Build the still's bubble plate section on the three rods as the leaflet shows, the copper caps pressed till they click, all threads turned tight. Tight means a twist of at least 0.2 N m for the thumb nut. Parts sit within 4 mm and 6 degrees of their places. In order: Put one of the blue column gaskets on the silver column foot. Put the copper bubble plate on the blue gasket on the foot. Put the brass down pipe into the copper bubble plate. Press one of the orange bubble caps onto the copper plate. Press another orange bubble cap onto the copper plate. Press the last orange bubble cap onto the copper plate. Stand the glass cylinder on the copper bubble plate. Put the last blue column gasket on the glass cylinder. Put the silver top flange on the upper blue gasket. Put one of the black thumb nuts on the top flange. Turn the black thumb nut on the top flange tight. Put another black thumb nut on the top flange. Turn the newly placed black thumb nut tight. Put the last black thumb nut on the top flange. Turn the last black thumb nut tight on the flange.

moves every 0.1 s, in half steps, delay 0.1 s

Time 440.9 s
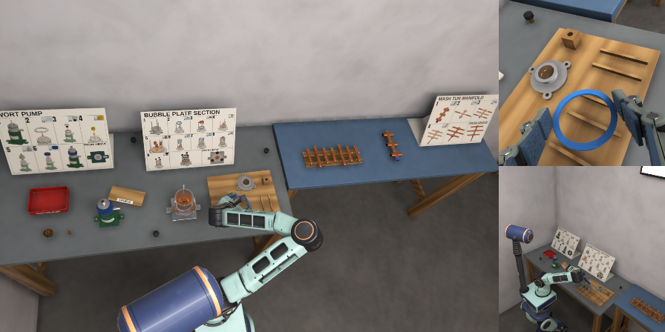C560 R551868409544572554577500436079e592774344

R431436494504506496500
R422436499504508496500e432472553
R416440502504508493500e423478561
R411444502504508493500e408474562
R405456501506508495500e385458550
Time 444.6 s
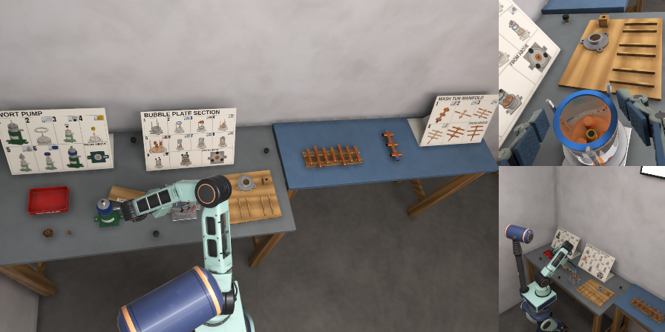C560 R490859407562559552564500423089e515762370

hold
hold
hold
R500474500
R503452500500498500495
R520452509499492501500
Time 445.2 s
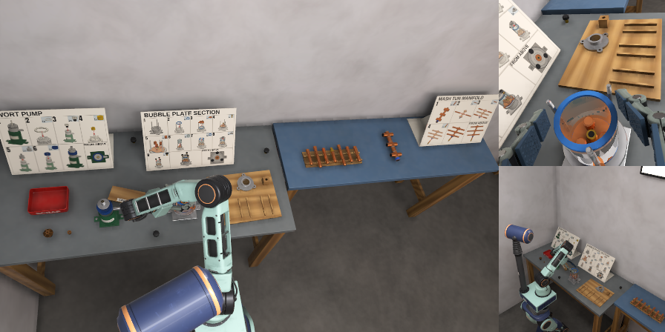C560 R490857407562559552564500423087e515760368

R538470520496486501500e555464473
R560500531496478501500e571472477
R577524540494472503500e583476474
R585536544493470504500e587480470
R585536544493470504500e586482466
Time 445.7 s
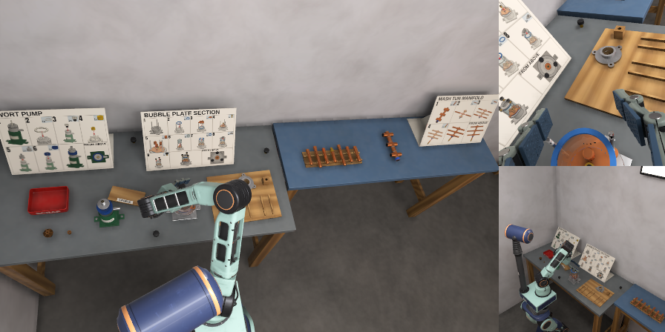C560 R502852414552562559576498435082e531751361

R585536541493468504500e586488463
R582534541493468504500e585492461
R582536541493468504500e582498461
R581536542493468504500e580504463
R584536542491468505500e580512463
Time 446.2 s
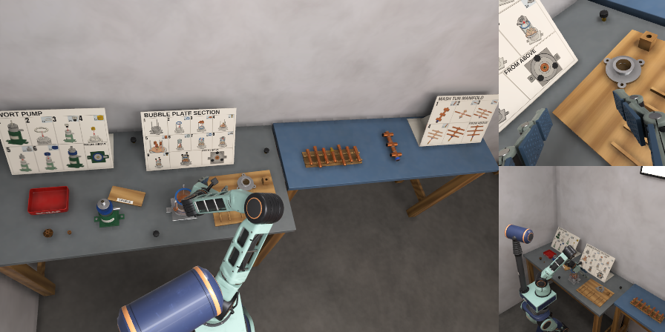C560 R525862426532567567592497460082e554748352

R584536542491470505500
R584534542494470505500
R582534543496468504500
R582534541494470503500
R574530538494474503500
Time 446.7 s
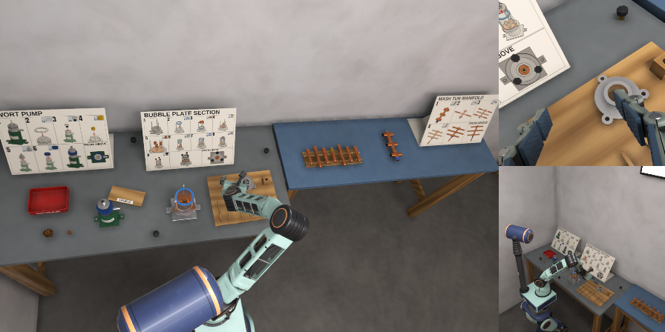C560 R548872438509573568599498489082e574754343

R559524530496478504500
R542516521497484503500
R522508512
R507502504500498500500
hold
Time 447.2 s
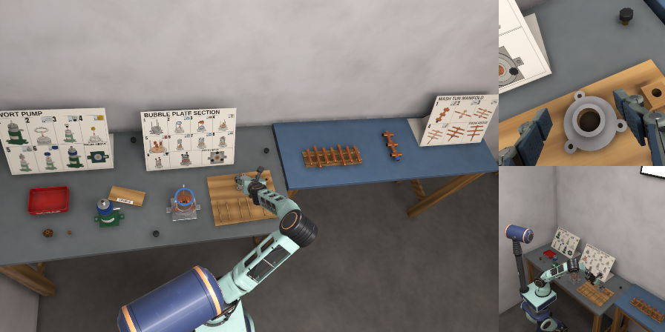C560 R562878445496576565600500507082e581759342

hold
hold
R499518501501502501477
R500534500
R503540500
